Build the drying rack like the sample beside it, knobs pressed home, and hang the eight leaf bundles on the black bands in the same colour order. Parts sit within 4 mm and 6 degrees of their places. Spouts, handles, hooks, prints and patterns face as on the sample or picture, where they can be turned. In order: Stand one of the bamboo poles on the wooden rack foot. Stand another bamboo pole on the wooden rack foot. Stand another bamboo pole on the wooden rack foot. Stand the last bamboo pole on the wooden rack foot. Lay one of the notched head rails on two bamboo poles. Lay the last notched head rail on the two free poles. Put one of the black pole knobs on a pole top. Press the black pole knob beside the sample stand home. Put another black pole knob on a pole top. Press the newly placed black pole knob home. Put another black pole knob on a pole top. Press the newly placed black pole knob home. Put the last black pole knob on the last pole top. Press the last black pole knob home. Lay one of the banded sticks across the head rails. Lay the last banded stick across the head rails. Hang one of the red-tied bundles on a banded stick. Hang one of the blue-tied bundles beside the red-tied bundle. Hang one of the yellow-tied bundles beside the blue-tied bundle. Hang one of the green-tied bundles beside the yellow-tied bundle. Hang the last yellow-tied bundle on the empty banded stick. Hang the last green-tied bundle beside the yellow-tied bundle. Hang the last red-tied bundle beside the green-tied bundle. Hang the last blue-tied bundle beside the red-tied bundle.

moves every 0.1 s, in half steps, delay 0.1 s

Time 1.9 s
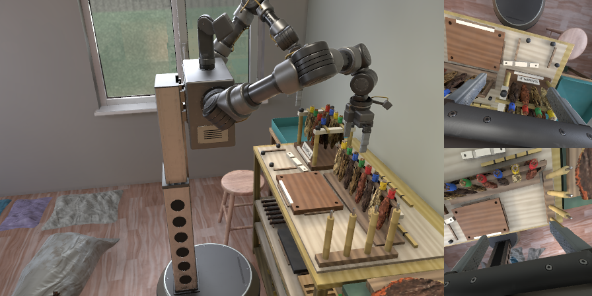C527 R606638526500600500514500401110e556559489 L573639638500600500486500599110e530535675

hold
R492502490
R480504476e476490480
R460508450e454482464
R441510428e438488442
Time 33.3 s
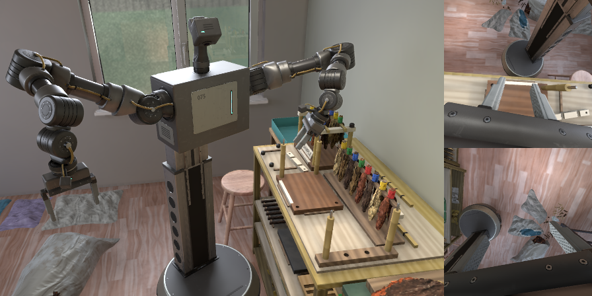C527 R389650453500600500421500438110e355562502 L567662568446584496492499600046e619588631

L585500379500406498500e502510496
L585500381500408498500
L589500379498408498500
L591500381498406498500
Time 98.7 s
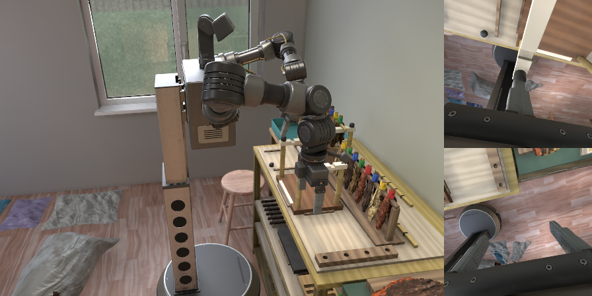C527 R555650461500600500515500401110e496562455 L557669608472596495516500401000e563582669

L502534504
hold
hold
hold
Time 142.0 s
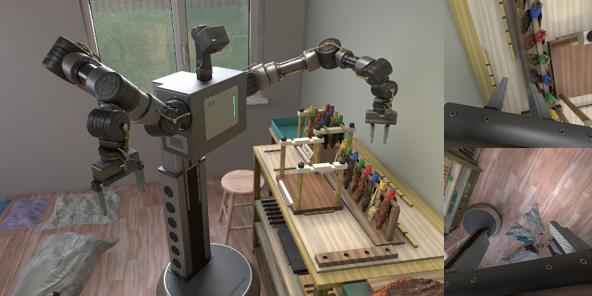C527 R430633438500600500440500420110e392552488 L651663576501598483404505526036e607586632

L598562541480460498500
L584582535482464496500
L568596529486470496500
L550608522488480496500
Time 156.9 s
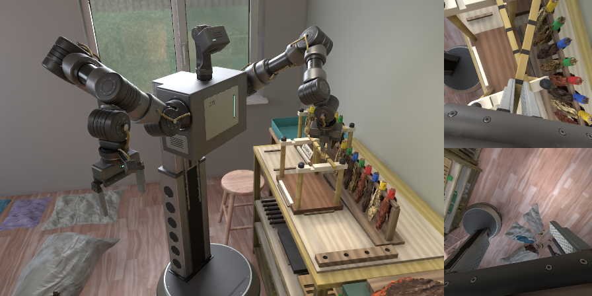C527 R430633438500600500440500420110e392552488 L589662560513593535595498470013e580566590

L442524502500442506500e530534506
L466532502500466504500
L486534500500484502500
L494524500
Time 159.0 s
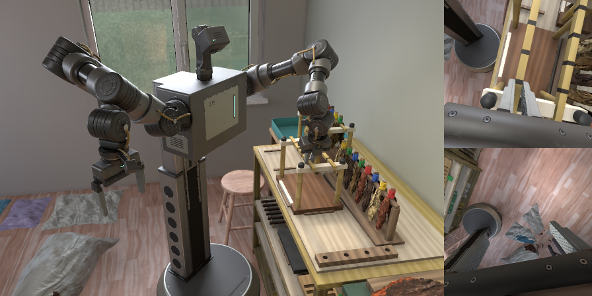C527 R430633438500600500440500420110e392552488 L576675559494593537599500515013e586578588

hold
hold
hold
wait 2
L500482500
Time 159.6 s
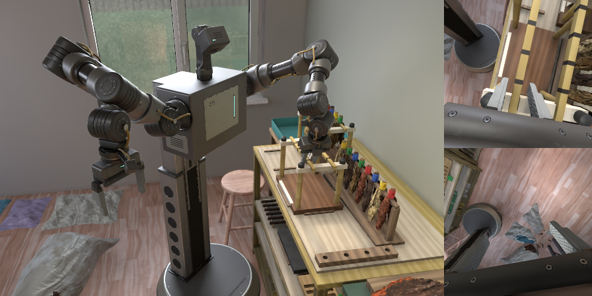C527 R430633438500600500440500420110e392552488 L576675559494593537599500515036e586578588

L504464500500500500508
L518454498496500500500
L540456496492500498500
L574466491486500498500e506474532
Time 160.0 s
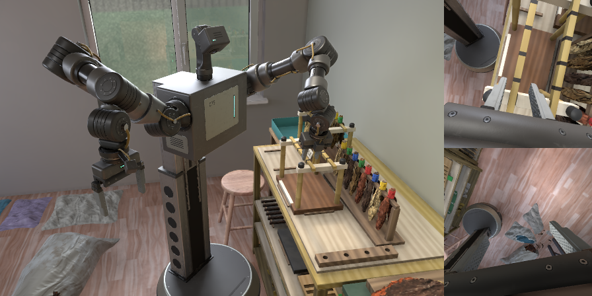C527 R430633438500600500440500420110e392552488 L578669559494593536599501515044e585574590

L604478487482502498500e514484536
L622488485478502496500e522498538
L624496485476500496500e528510534
L626502483476500496500
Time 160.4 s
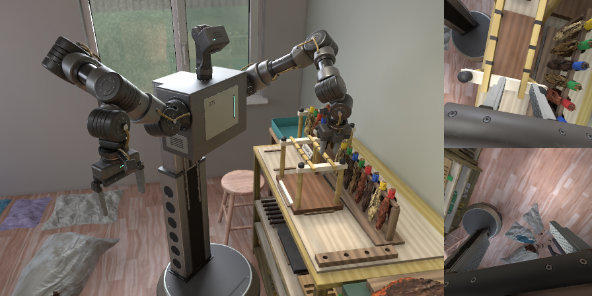C527 R430633438500600500440500420110e392552488 L597663556496597524599501514044e588571597

L624508483476500496500e534536522
L620516483476500496500e536548518
L608522485480500496500e534556512
L576528491486502496500e526548504
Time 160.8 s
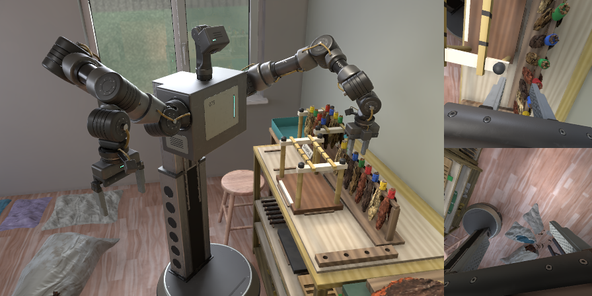C527 R430633438500600500440500420110e392552488 L623664553497600507599502515044e595578602

L544530494492500496500
L518520496496500498500
hold
hold
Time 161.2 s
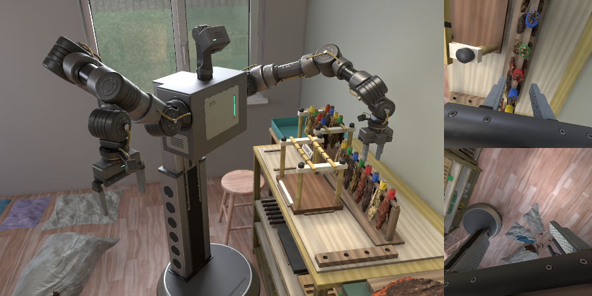C527 R430633438500600500440500420110e392552488 L634670552499600500599501514044e598585602

hold
hold
L498518500
L496534500498500498500e516528510
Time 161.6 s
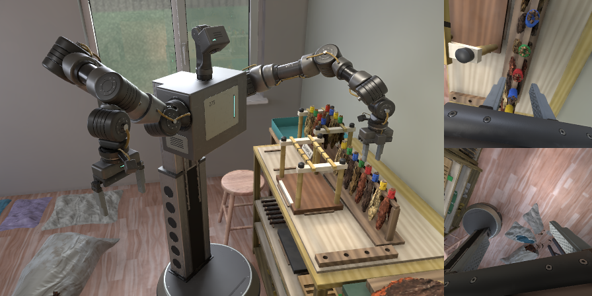C527 R430633438500600500440500420110e392552488 L634670552499600500599501514044e599585602

L496548500
L500552502
L500548502
L498534500
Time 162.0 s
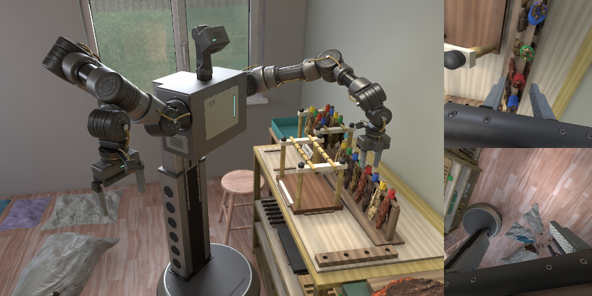C527 R430633438500600500440500420110e392552488 L634679552500600499599500514044e602592603

L498516500
hold
hold
L500500500500500500475
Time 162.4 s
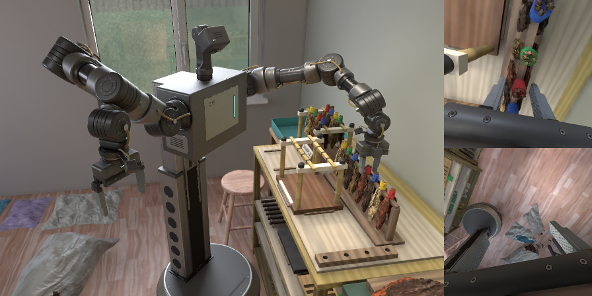C527 R430633438500600500440500420110e392552488 L633683552500600499599500514044e602594604

hold
L500500500
hold
hold
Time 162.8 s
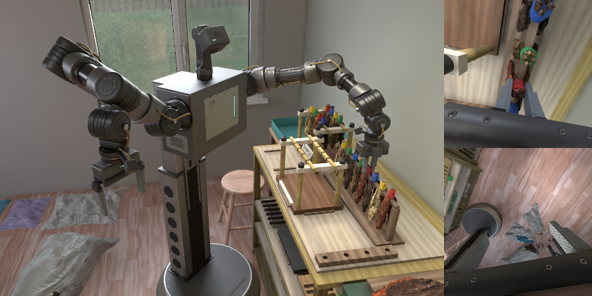C527 R430633438500600500440500420110e392552488 L633683552500600499599500514021e602595603

hold
L500478500
L500454500
L500426500
L500406500
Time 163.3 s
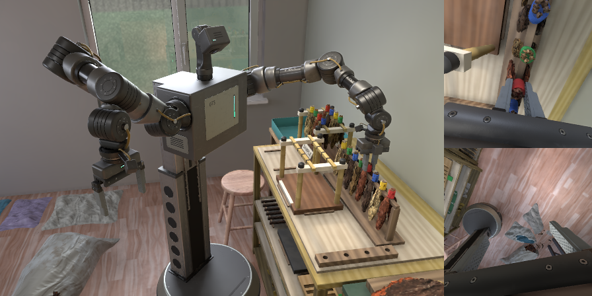C527 R430633438500600500440500420110e392552488 L633679552500600499599500514021e602592604

L500384500
L500372502
L498368504e450420482
L490372510e444416488
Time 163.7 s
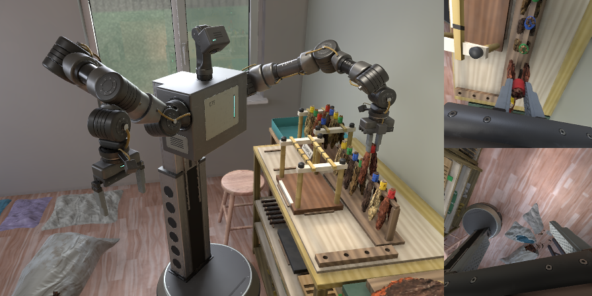C527 R430633438500600500440500420110e392552488 L634656552500600499599500514021e596579603

L472388532e460418524
L454408556e473418568
L439436582e487424610
L425458599e495440632
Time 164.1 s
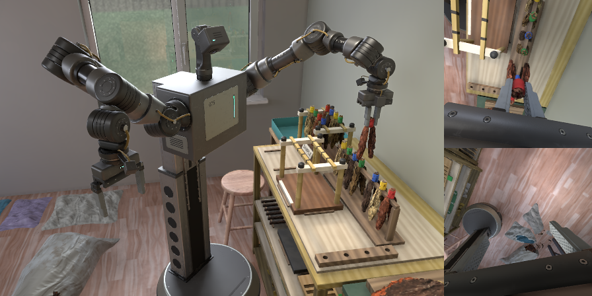C527 R430633438500600500440500420110e392552488 L628632557500600499599500514021e588562608

L417478605e493452640
L413490607e489468636
L411500605502500502500e491486632
L413508603e493502622
